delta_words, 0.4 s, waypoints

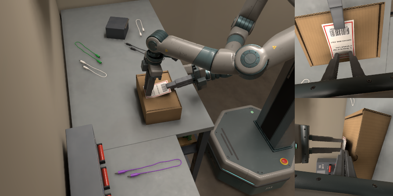R 102 880 861, -95 26 -19, 25 97 5, 0. L 8 885 844, -14 99 -3, 20 0 -98, 30. Base. Camera 983, 0 74 67, 100 -1 0

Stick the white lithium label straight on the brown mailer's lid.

R right 1 up 2 tipaway 0 close 1 L right 1 down 5 tipaway 0 open 1 B500500500
